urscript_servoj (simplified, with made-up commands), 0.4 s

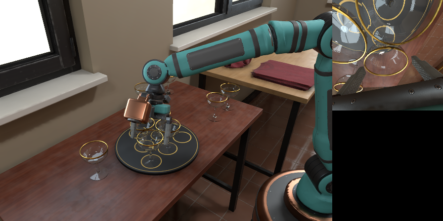R joints -48 11 96 25 67 -81, 485 593 887, -21 35 -91, -87 -50 0, 110. Camera -98 1020 1428, 65 -56 -52, -66 -75 -1
servoj([-0.8317, 0.1906, 1.6839, 0.4346, 1.1692, -1.4173])
rq_move(0)

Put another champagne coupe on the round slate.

servoj([-0.7765, 0.0991, 1.7148, 0.4204, 1.2114, -1.3629])
